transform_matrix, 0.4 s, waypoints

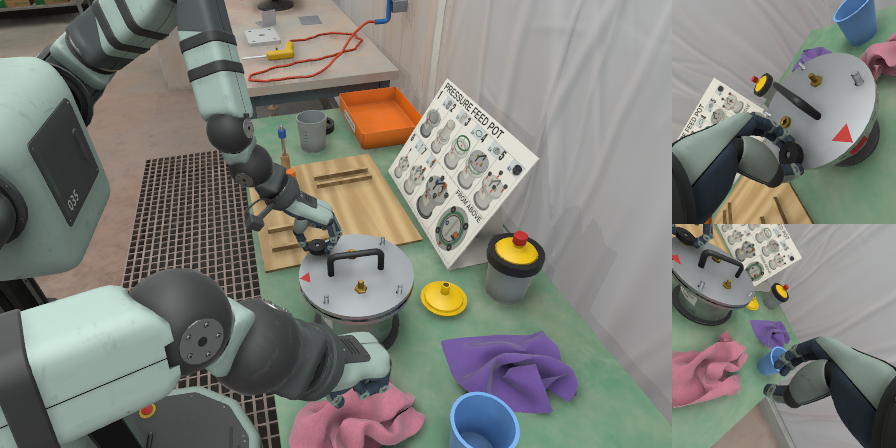R 469 -313 259, 0 0 -100, 91 42 0, 22, tips 13 22 105, 20 56 105, 5 56 105, -8 34 56. L 464 35 166, 0 0 -100, -100 6 0, 25, tips 10 -19 104, 20 -56 105, 5 -58 105, -9 -36 47. Camera 427 -577 719, 9 77 -63, 99 -14 -3
right matrix: -0.423 0.906 -0.001 0.469 0.906 0.423 0.001 -0.313 0.002 0.000 -1.000 0.259; gripper: 0.022; thumb: 0.013 0.022 0.105; index: 0.020 0.056 0.105; middle: 0.005 0.056 0.105; ring: -0.008 0.034 0.056
left matrix: -0.062 -0.998 0.004 0.464 -0.998 0.062 0.004 0.035 -0.005 -0.004 -1.000 0.166; gripper: 0.025; thumb: 0.010 -0.019 0.104; index: 0.020 -0.056 0.105; middle: 0.005 -0.058 0.105; ring: -0.009 -0.036 0.047

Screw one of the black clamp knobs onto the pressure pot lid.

right thumb: 0.013 0.021 0.105; ring: -0.009 0.034 0.056
left matrix: 0.240 -0.971 -0.001 0.464 -0.971 -0.240 0.007 0.035 -0.007 -0.001 -1.000 0.167; gripper: 0.010; thumb: 0.016 -0.041 0.098; index: 0.019 -0.048 0.103; middle: 0.005 -0.048 0.101
